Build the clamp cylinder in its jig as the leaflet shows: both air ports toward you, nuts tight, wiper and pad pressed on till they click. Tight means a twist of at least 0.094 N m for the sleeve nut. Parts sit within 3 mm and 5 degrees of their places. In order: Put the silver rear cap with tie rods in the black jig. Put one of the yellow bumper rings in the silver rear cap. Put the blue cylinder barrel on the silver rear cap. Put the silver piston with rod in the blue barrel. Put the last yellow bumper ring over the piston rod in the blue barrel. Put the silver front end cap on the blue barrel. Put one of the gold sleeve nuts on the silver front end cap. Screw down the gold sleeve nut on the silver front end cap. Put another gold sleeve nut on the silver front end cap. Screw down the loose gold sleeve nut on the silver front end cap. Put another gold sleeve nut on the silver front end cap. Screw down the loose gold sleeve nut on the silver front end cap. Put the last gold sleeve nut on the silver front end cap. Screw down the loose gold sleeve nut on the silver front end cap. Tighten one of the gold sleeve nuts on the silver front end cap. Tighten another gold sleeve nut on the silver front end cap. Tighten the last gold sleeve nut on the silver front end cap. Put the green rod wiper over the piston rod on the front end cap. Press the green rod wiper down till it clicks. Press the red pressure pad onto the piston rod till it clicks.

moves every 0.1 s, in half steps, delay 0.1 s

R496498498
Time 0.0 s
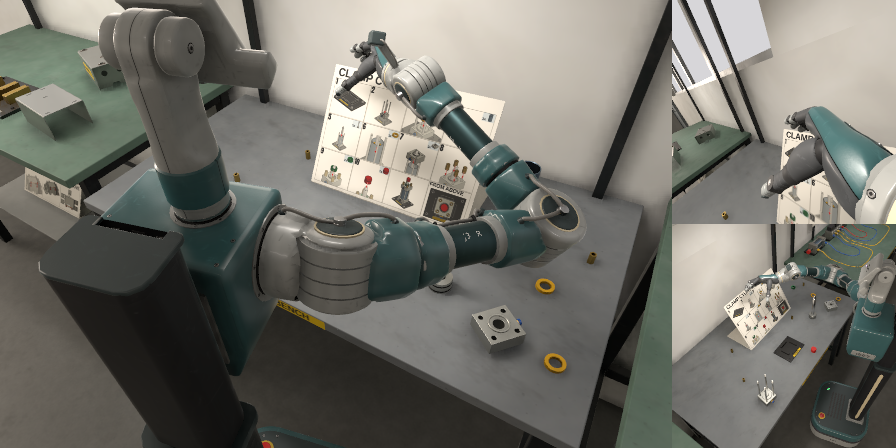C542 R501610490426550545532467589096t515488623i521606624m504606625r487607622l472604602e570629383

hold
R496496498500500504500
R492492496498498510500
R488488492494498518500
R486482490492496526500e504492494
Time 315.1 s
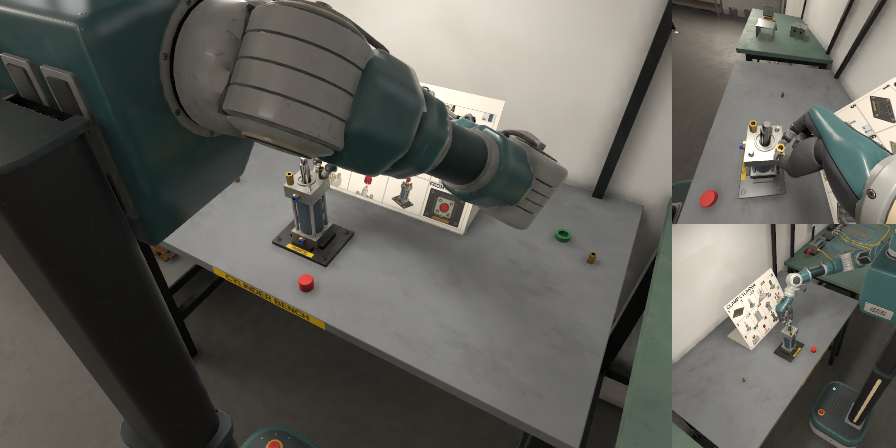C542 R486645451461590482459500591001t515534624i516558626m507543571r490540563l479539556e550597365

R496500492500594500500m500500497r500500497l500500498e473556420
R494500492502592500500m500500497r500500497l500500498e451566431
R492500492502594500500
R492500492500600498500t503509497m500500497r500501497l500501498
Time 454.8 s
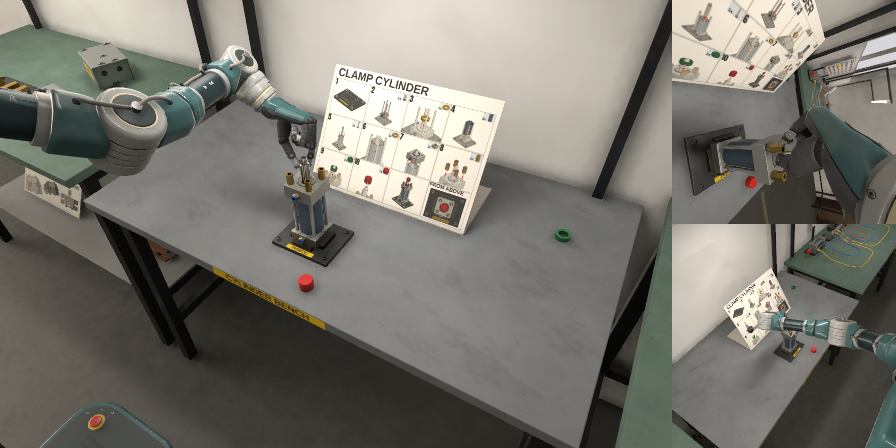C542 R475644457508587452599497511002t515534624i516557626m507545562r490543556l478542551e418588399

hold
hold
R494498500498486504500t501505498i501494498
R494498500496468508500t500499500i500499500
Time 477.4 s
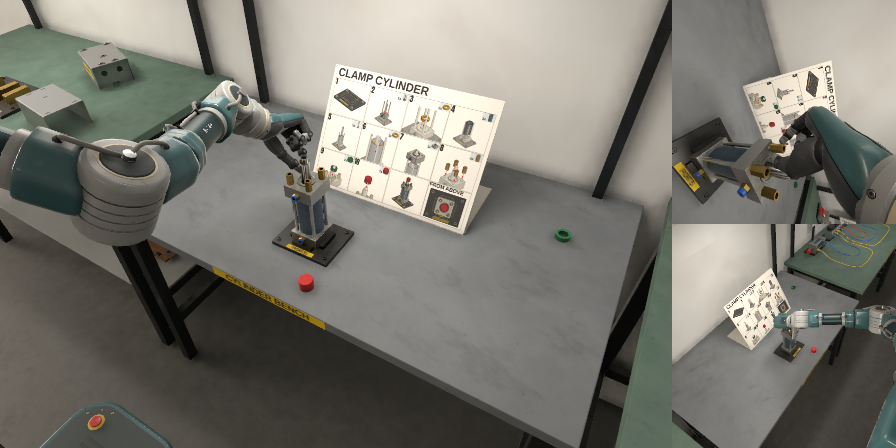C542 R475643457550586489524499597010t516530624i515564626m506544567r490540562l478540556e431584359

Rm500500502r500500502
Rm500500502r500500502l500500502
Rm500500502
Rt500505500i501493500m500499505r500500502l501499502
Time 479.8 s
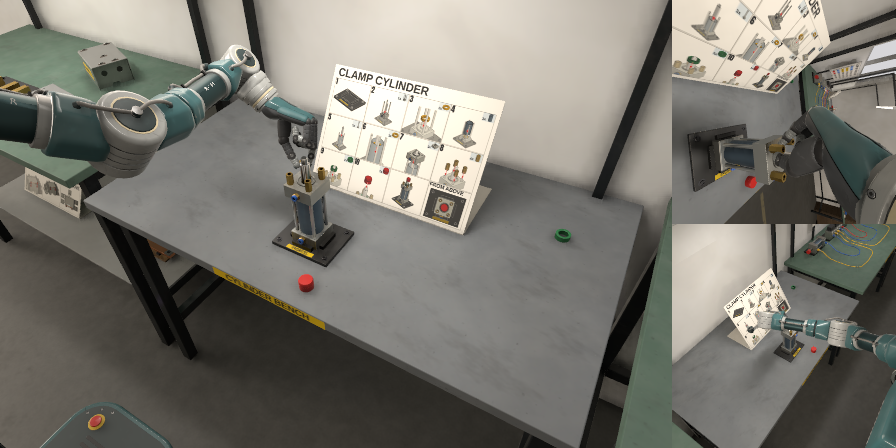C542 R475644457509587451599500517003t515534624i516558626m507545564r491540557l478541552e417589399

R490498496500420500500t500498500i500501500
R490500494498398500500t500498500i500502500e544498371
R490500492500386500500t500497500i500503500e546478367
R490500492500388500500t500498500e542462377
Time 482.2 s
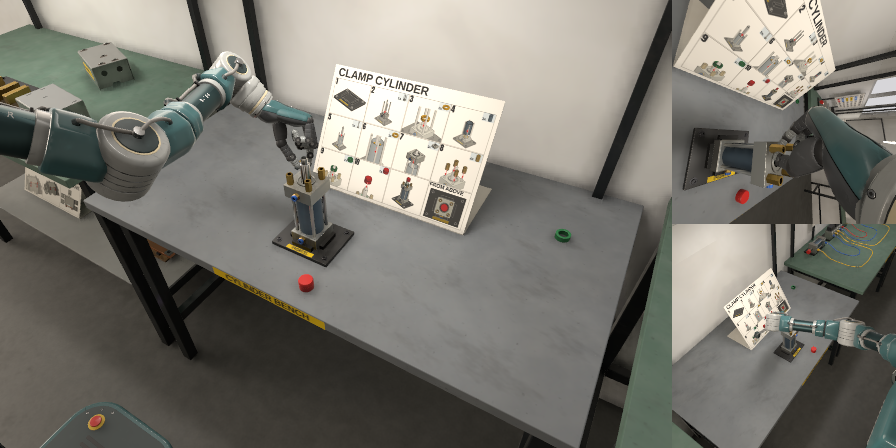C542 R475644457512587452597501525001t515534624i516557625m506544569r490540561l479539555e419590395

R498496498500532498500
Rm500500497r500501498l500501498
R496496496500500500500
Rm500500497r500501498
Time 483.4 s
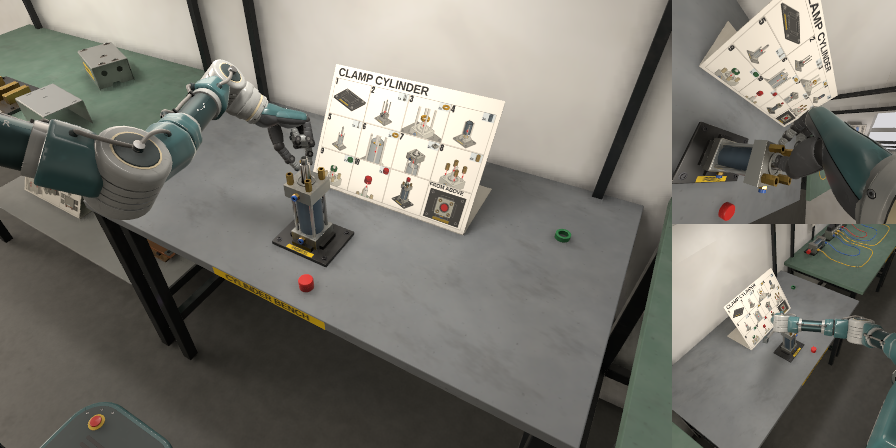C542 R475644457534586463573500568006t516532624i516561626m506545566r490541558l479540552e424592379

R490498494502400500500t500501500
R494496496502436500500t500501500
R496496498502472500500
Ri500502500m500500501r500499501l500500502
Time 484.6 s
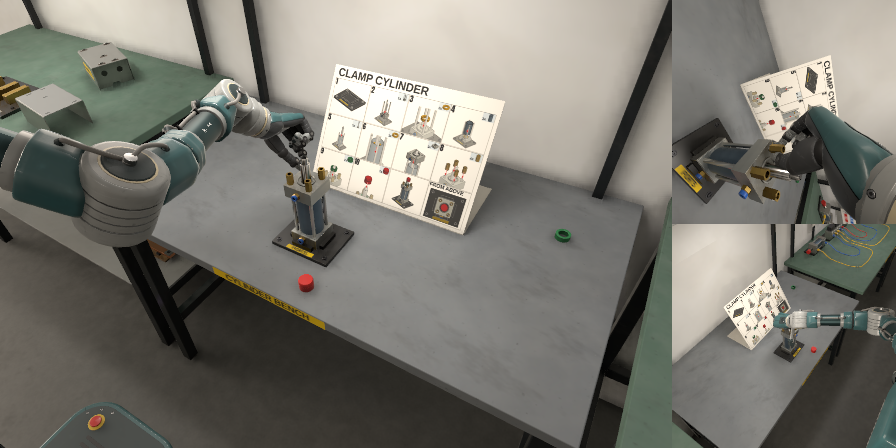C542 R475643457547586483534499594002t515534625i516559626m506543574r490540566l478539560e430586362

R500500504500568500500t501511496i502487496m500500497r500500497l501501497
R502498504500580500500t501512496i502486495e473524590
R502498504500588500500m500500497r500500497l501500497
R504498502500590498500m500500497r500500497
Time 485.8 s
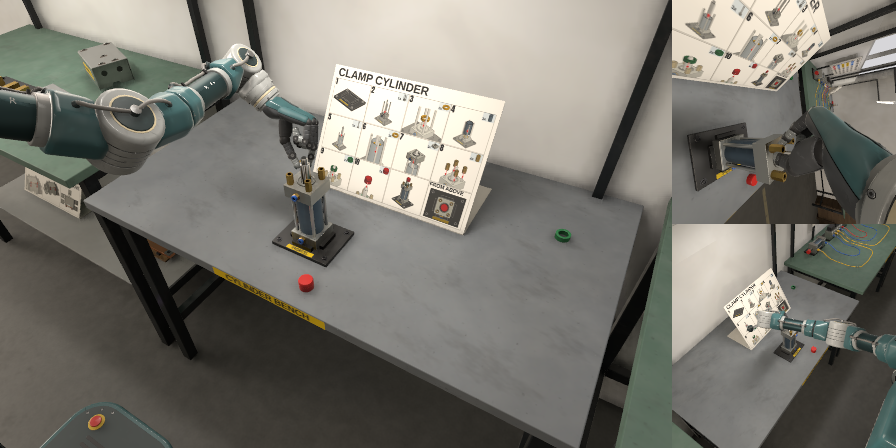C542 R475644457505587451599500511001t515535624i516557626m506544564r490541557l479541552e416589401

Rm500501499r500501499l500501499
hold
hold
R494496500r499501499
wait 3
R494498498500486500500t501506498i501494498
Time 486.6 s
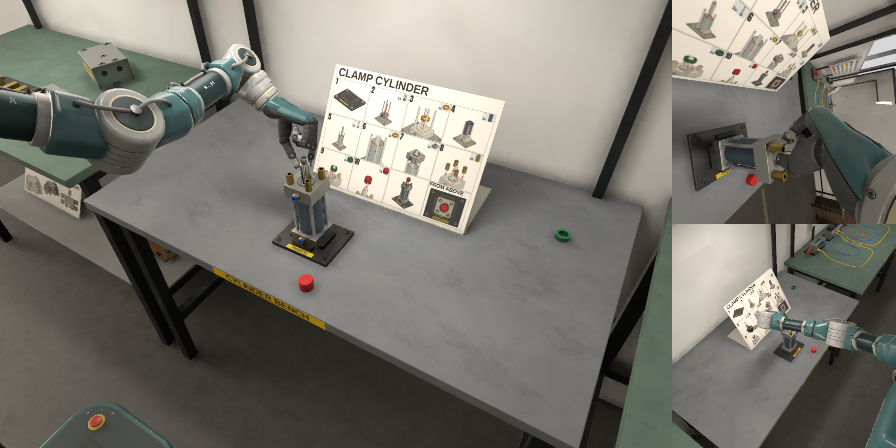C542 R475644457505587451599500511001t515535624i516558626m507545563r490543556l478542551e416589401

R494498498500470500500t500499500i500499500
R492498498500442500500i500501500e531516423
R490498498500418500500t500498500i500501500e540510393
R490500494500398500500t500498500i500502500e546500369
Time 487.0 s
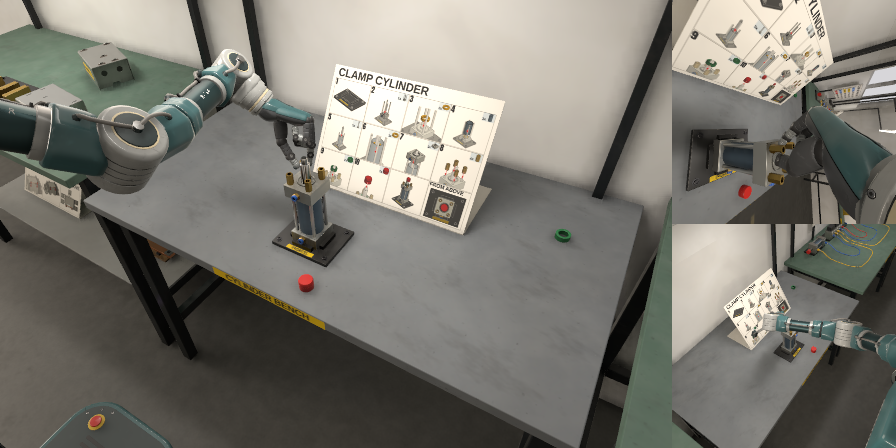C542 R475644457519587454592500538004t515533624i516560626m507545563r490543556l478542551e419591392

R490500492500388500500t500498500i500502500e544484365
R490500490500388500500t500496500i500503499e540468377
R492498492500400500500t500498500i499503499m500500502r500499501l500499501e534456401
R496496496502438500500m500499505r500499502
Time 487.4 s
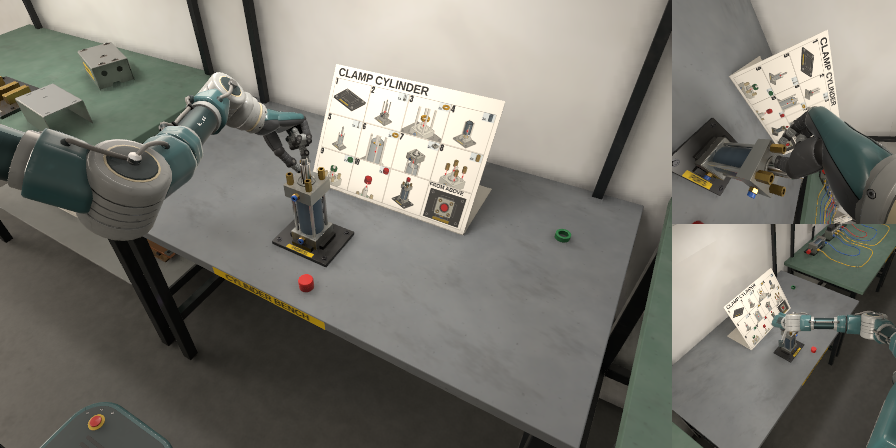C542 R475644457546586479542500591009t515530624i516563626m507545563r490543556l478542551e428589367

R498498498502474500500m500499503r500498506l501498505
Rm500498505r500499504l501499504
Rm500498504
Ri500499500m500499504r500500502l501499503
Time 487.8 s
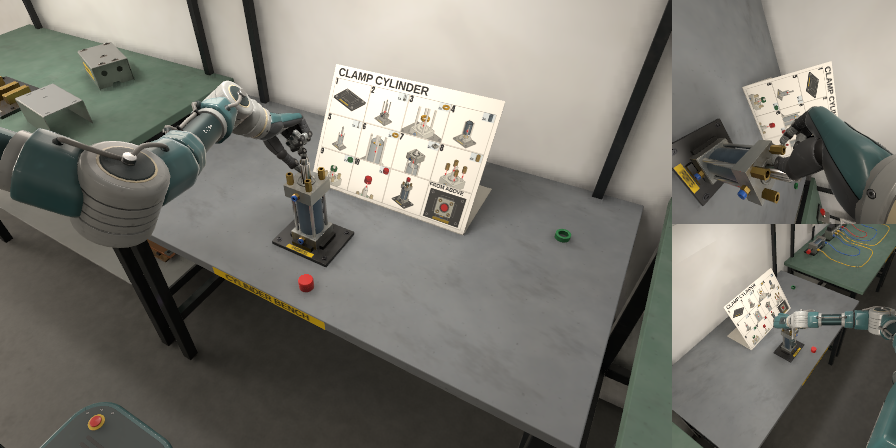C542 R475644457550586489523499597009t515529624i515565625m507542569r490541561l478540555e431585359

hold
Rm500500502r500500502l500499503
R498498498m500501502r500500502l500500502
Rr500500502
Rr500500502
Rm499501501
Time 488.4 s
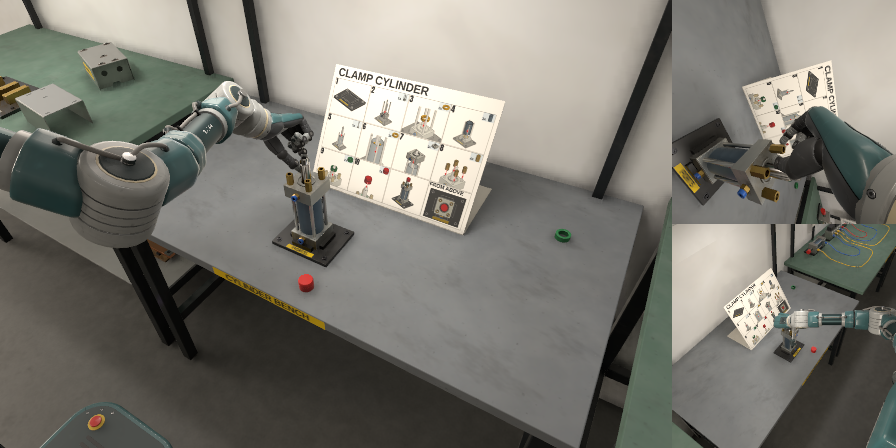C542 R475644457550586489524499597009t515530624i515564625m506543573r490540565l479539559e431585359

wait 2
R498498500500502500500t500505500i501495500
R498498500500506500500
R498498502500512500500t500505500i500495500
R498498502500520500500t500505500i500495500
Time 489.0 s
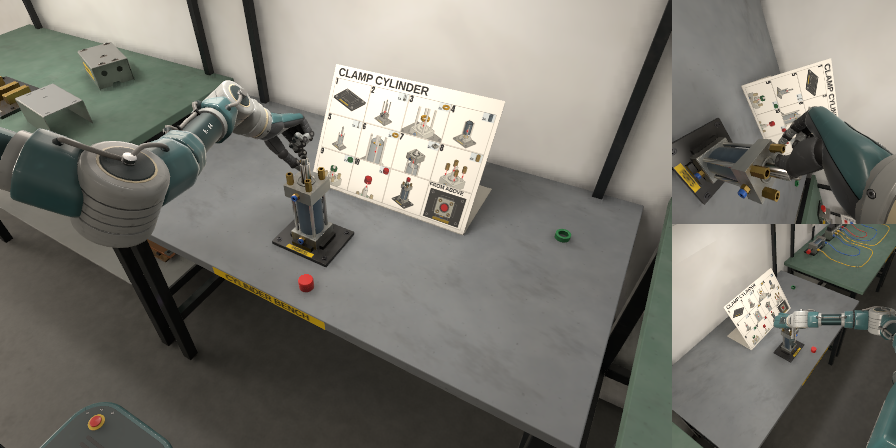C542 R475644457549586487528499596003t515534625i516560626m506543574r490540566l479539559e430585360

R498498502500538500500t500502499i500497499
R500498504500558500500t500506498i501494498m500500499r500500499l500500499
R500498506500576500500t501510496i502490496m501500497r500500497l501500497
R502498504500584500500t502511496i502489496
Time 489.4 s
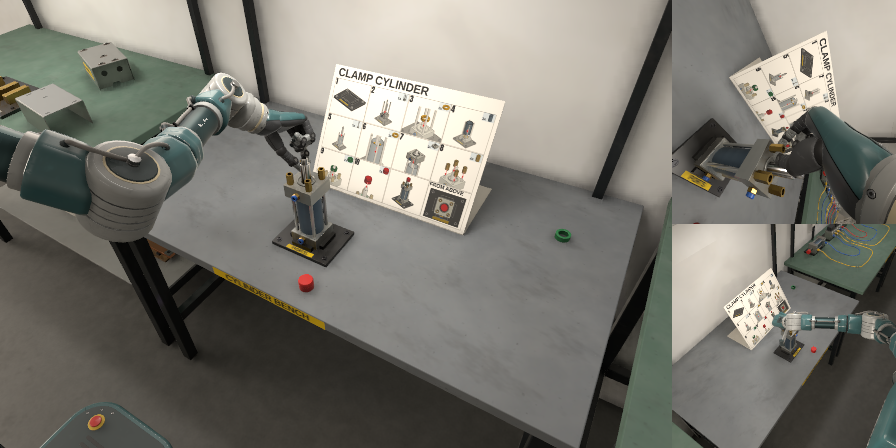C542 R475644457540587471560499580001t515535624i516558625m506544573r490540564l479539558e427590370

R502498504500588500500t502512496m500500497r500500497l501501497
R502496504500588498500m500500497r500500497
R502496502498586498500m500500497l500500498
R502496502498576500500m500500497r500501497l500500498
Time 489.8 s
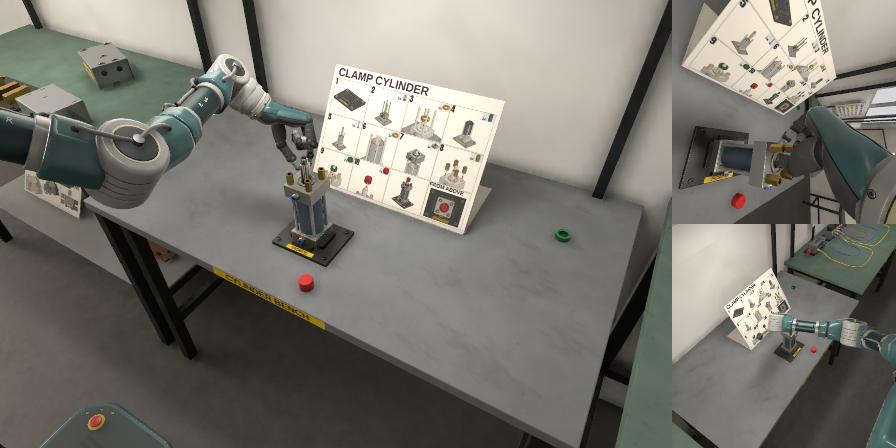C542 R475644457515587454595500532001t515535624i516558625m507544569r490540561l479540555e419592392

R500496500498548500500
Rm500500497r500501497l500501498
hold
Rm500500497r500501498l500501498
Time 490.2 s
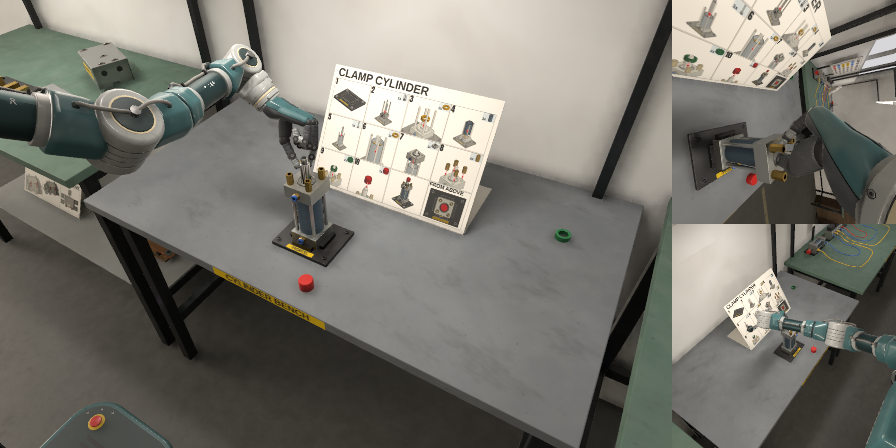C542 R475644457505587451599501511001t515535624i516558625m507544566r490541558l478540553e416589401

hold
hold
R496496500m500501499r500501499l500501500
R496496502
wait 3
R494496500502486500500t501506499i500495499e512500482
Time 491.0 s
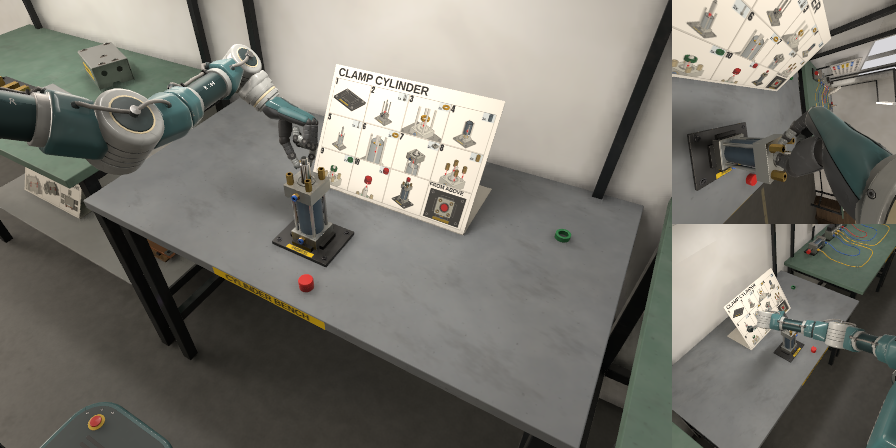C542 R475644457505587450599501511001t515535624i516558625m507545563r490543556l478542551e416589401

R494496500502470500500t501500500i500499500
R492496498500442500500t500499500i500501500
R490498498500418500500t500498500i500501500
R488500494500398500500t500499499i500502499
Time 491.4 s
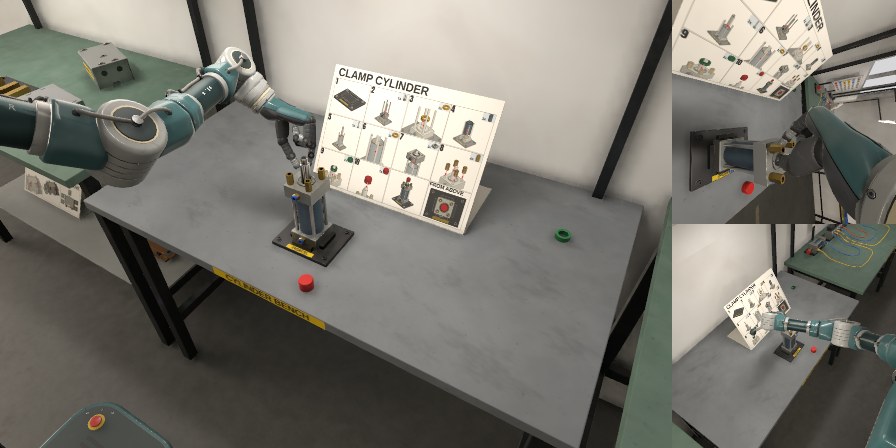C542 R475644458515587453595500531004t515533624i516559626m507545563r490543556l478542551e419591393

R490500490500388500500t500498499i500502499e546484363
R492498488500388498500e544464375
R494498490500400500500e538454399
R494498494502436500500t500499501i500501501m500500502r500499502l500499501
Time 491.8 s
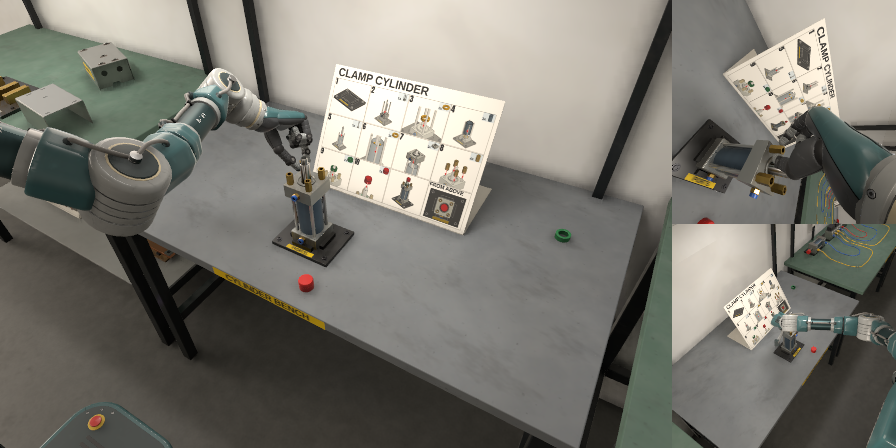C542 R475643457547586479542499591007t515531624i516562625m507545563r490543556l478542551e429587362

Ri499502501m500500504r500498506l501498505
Rm500497506r500499505l500499503
Rm500499507l501498503
Rr500500502l501498503
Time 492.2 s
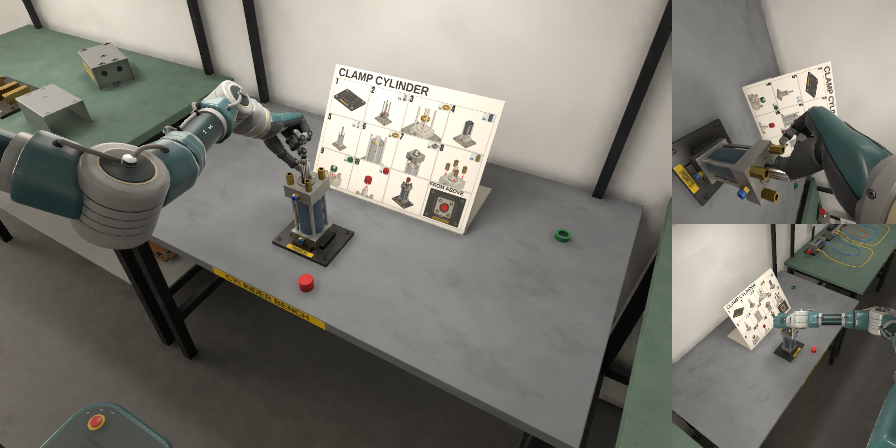C542 R475643458550586489524499597008t515530624i515564626m507543568r490541561l478540555e431585359

Rm499501504
Rr500500502
R498500498m500500502r500500502l500500501
hold
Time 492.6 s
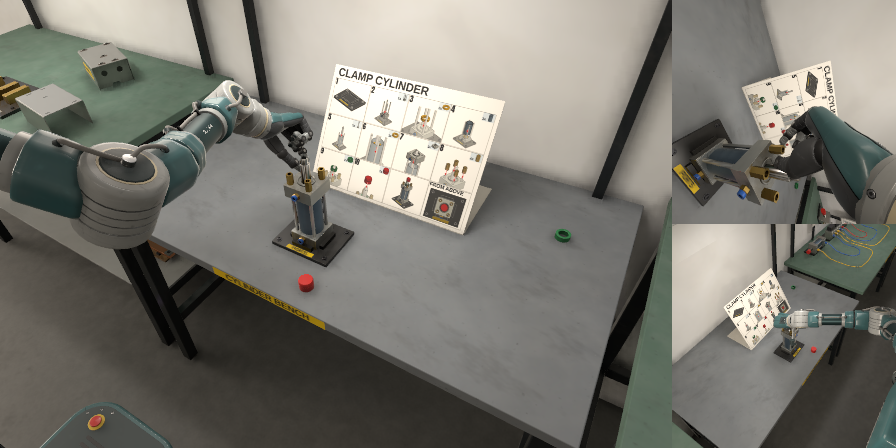C542 R475643457549586489524499597009t515530625i515564626m506543573r490541563l479538558e431585359

R498500498r500500502l500501501
hold
Rr500499501l500501501
hold
Rt500505500i501494500
R498498500500502500500
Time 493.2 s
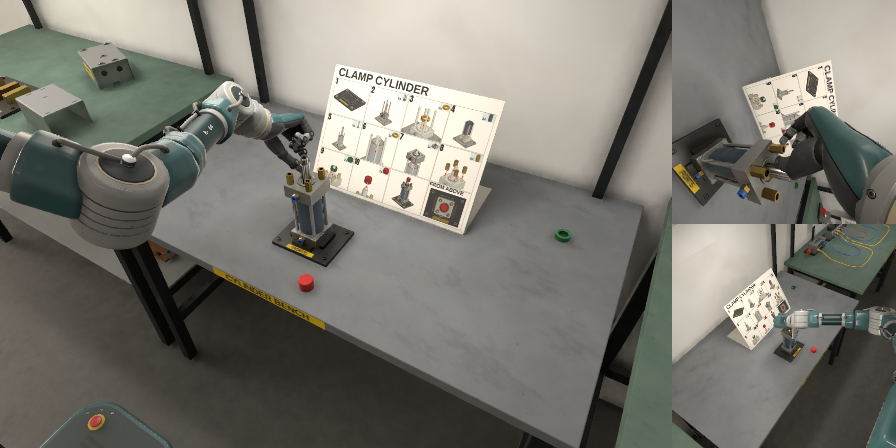C542 R475644457549586489524499597007t515531625i515563626m507543574r490540566l479539559e431585359

R498498500500508500500t500505500i501494500
R496498500500514500500i500499500
R496498502500530500500t500505498i500495498
R498498504500550500500t501509497i501490496m500500498r500500498l500500498
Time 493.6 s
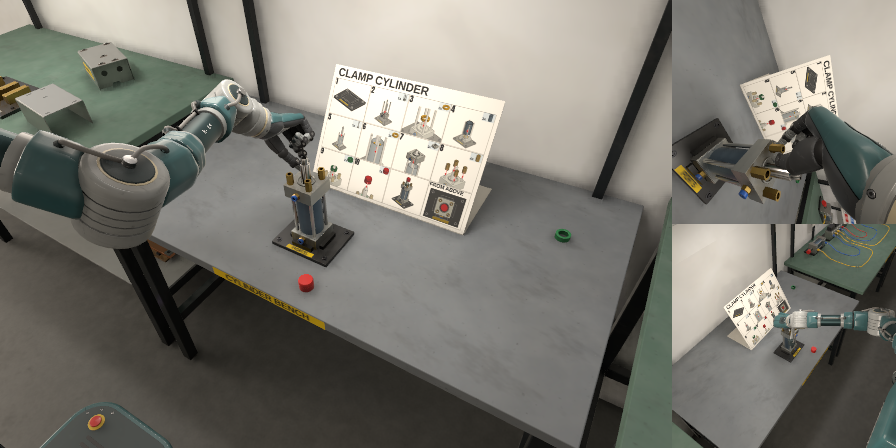C542 R475644457548586486531499595002t515534625i516560626m507543574r490540566l479539559e430586360

R500498506500568500500t501511496i502486495m500500497r500500497l501500497
R502498504500580500500i502488496m500500497
R502496504498588500500m500500497r500500497l501501497
R502496504498590500500m500500497r500500497e464502617
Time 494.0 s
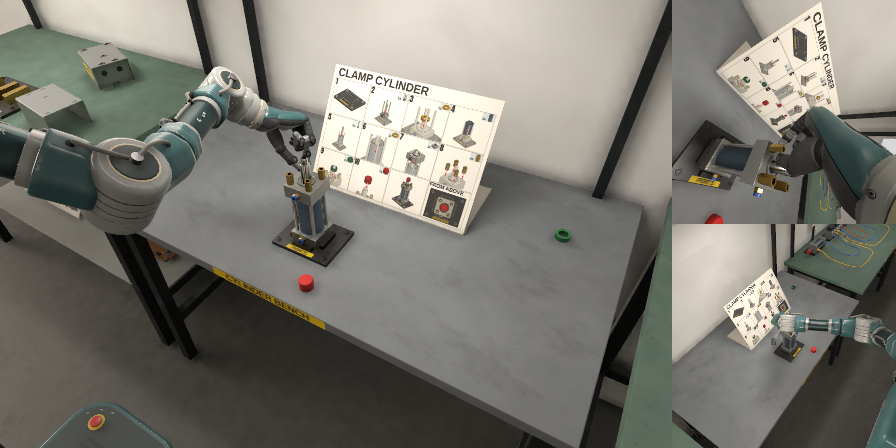C542 R475644457535587466571499570001t515535624i516558625m507544571r490540563l479539557e426592372

R504496502498588498500m500500497l500500498
R504496500500582498500m500500497r500500497l500500498
R502496500500562498500
R498496498500532500500m500500497r499501497l500501498
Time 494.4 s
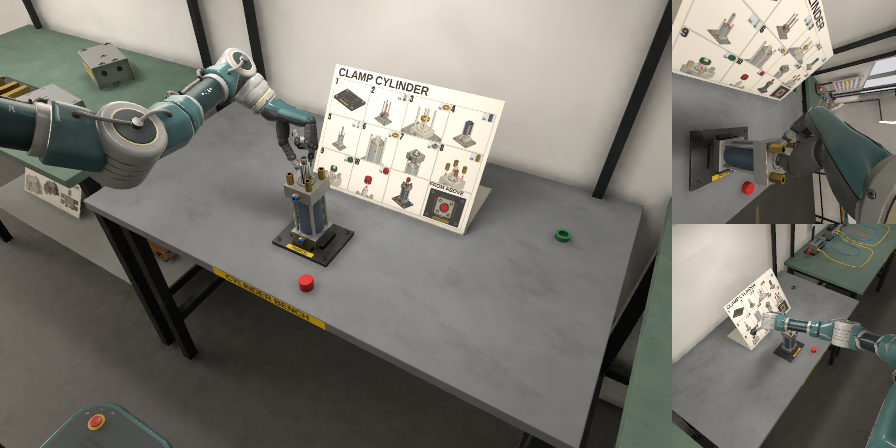C542 R475644457507587452599500515001t514534624i516557625m507544567r491540559l479540553e417590399

R496496498
Rt502512496m500500497l500501498
hold
Rm500501498r500502499l500501499
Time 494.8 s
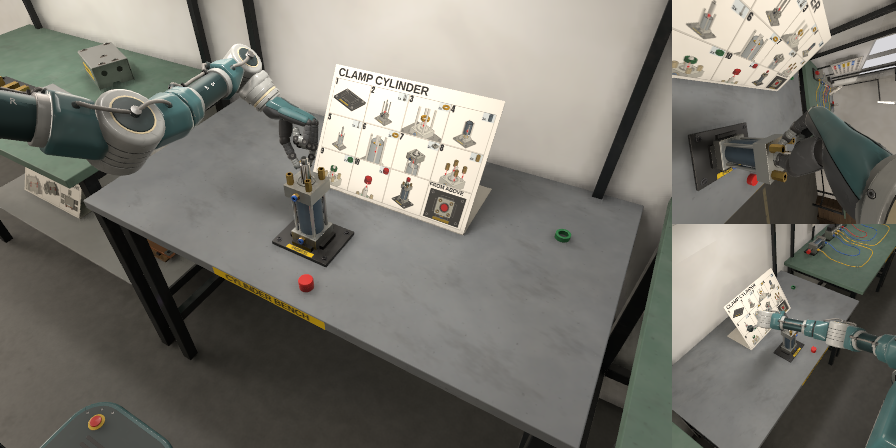C542 R475644457505587451599501511001t515535624i516558625m507544564r490541557l478541551e416589401

hold
R496496500
R494496500
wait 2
R494496500500486498500t501508498i501491497
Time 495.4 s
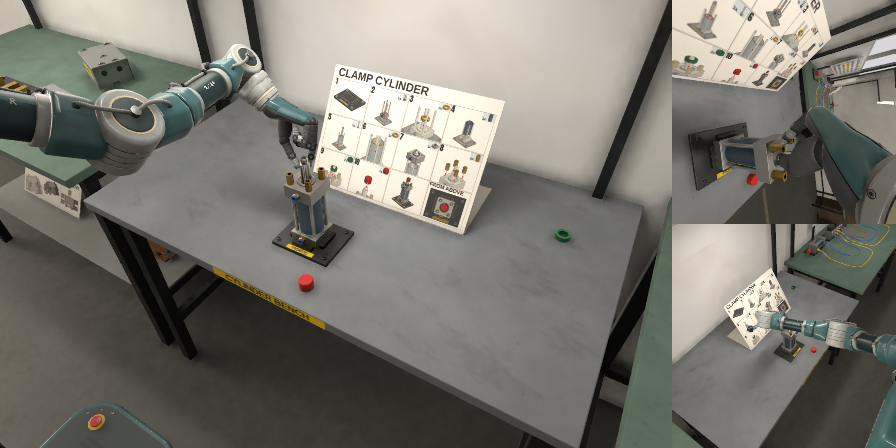C542 R475644457505587451599501511001t515535624i516558625m507545563r490543556l478542551e416589401

R494496500500470498500t500503499i500497499
R492496498500442500500t500499500i500501500
R490496498500418500500t500499500i500501500
R490498494500398500500t500498500i500502500e546500371
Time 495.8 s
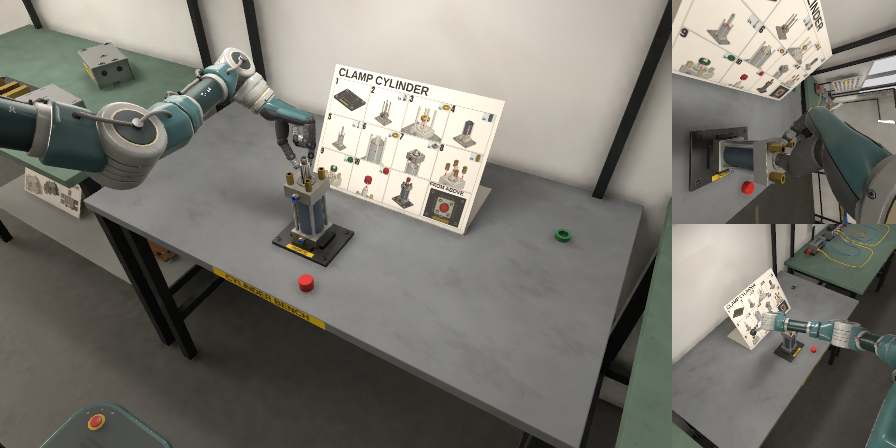C542 R475644457519587454592500538004t515533624i516560626m507545563r490543556l478542551e421593386

R490500492500388500500t500498500i500502500e548480365
R492500490500388500500t500497500i500502500e544464377
R492500492500400500500e534458401
R494496494502438500500t500499500i500502500m500499505r500500503l500498504
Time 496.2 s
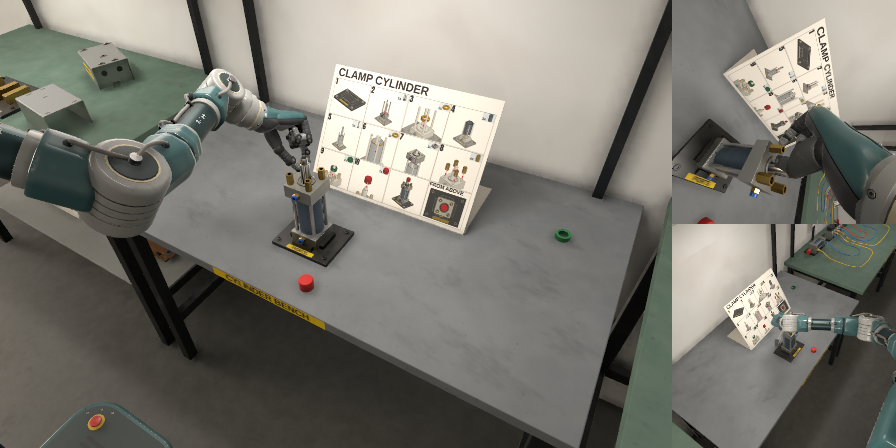C542 R475643457546586479542500591008t515530624i516562626m507545563r490543556l478542551e429587362

R496498498502474500500m500499504r500499504l500499503
Rm500499508r500498507l501498505
Rl500500503
Rm499501504r500501503l500500503
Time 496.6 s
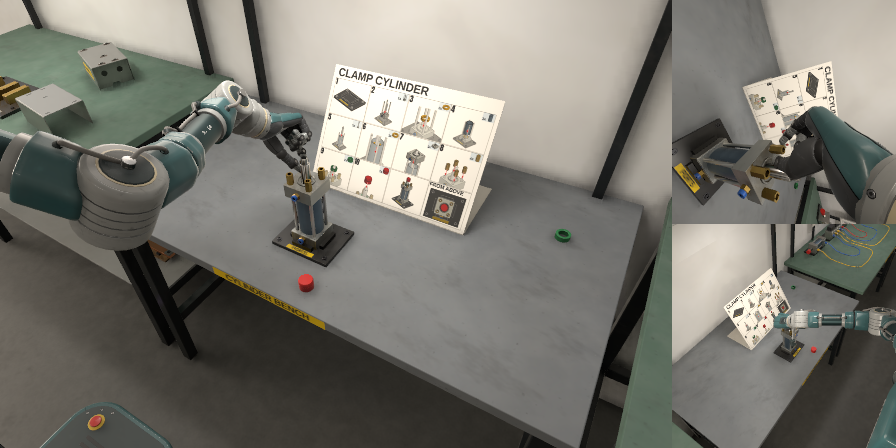C542 R474643457550586489523499597009t515530624i516564626m507543569r490541562l478540555e430585359

Rm499500502r500500502l500500502
Rm500500502r500500502
R500500498m500500502
Rm500500502r500499501l501500501
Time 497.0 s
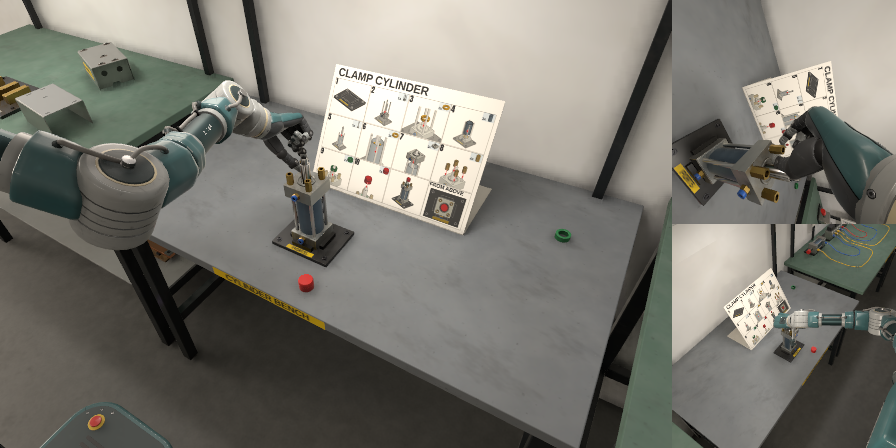C542 R475643457549586489524499597009t515530624i516564626m506543573r490541565l478540558e430585359

R498500498
hold
Rl500499501
hold
Rt500505500i500494500
R498498500500504500500
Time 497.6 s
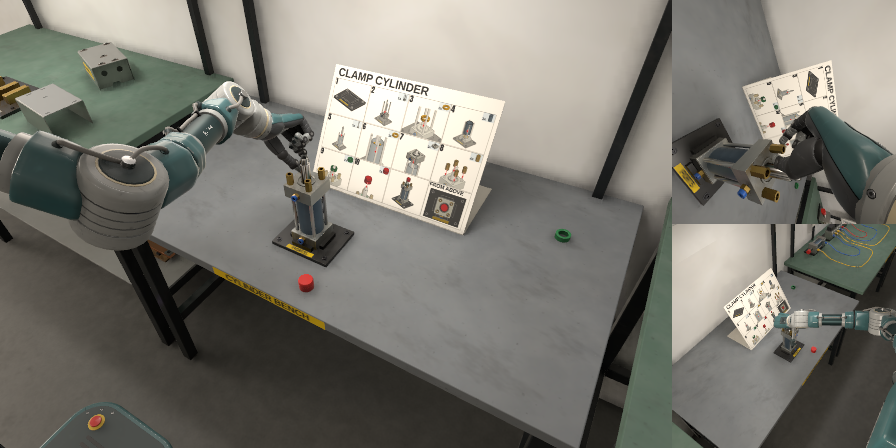C542 R475644457549586489524499597008t515530624i516564626m506543574r490540566l479539560e430585359

R498498500500508500500i500493500
R496496502500514500500t500504500i500498499
R496498502500528500500t500503499i501494498m500500499
R498498502500550500500t501508497i502490496m500500497r500501498l500501498
